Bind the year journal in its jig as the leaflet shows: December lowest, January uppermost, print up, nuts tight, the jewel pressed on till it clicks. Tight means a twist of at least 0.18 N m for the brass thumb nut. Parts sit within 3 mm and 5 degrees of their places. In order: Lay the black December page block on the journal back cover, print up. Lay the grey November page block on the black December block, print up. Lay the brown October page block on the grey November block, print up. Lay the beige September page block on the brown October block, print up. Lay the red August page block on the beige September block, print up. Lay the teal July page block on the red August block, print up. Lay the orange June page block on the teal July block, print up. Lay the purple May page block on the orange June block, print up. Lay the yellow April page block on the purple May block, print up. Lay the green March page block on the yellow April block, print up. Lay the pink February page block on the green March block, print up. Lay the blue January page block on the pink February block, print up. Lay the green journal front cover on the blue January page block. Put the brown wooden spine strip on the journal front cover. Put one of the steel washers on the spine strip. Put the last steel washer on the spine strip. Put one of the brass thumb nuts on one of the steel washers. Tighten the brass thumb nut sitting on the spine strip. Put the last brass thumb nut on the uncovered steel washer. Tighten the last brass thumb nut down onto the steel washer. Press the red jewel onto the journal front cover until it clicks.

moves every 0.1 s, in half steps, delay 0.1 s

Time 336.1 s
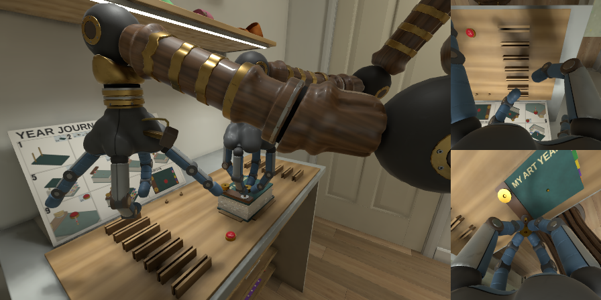C517 R513559377500600500587500451018t500481678i519500678m500519678r481500678e609496418 L458549340500600499511499401038t500529663i646500658m500471663r354500657e551508302

hold
R503498501500500500500
hold
hold
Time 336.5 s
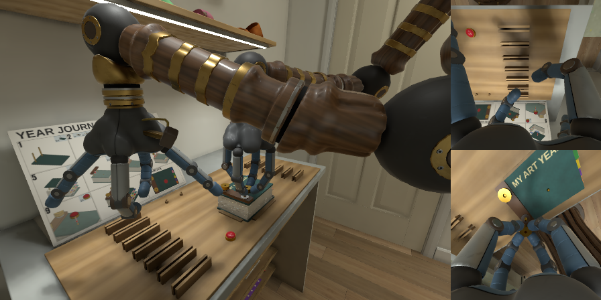C517 R513560377501600500587499451018t500481678i519500678m500519678r481500678e608496418 L458549340500600499511499401038t500529663i646500658m500471663r354500657e551508302

R503498501500488500500
R500500504500474500500
R499502507500458500500
R500502509500446500500
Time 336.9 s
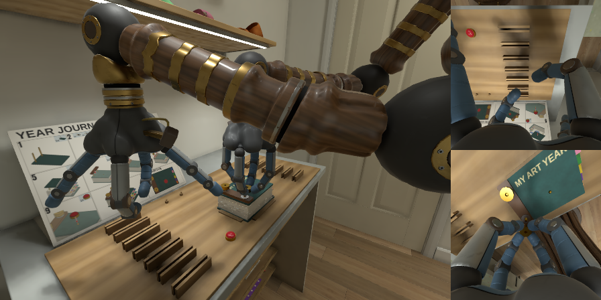C517 R513560378501600500591499460018t500481678i519500678m500519678r481500678e608495420 L458549340500600499511499401038t500529663i646500658m500471663r354500657e551508302

R499502512498440501500
R499502512498440501500
R500502509500450500500
R501502506500462500500
